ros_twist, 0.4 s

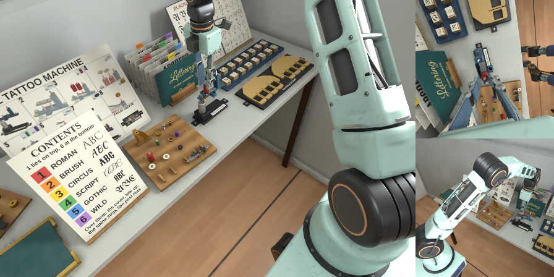R 586 -203 155, 0 0 -100, -100 1 0, 26. Base. Camera 78 279 682, 48 -44 -76, -72 -69 -5

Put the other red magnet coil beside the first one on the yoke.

twist: {linear: {x: -0.008, y: 0.117, z: 0.095}, angular: {x: 0.00, y: 0.00, z: 0.24}}
gripper: {position: 0.029}
cmd_vel: {linear: {x: 0.000, y: 0.000}, angular: {z: 0.000}}
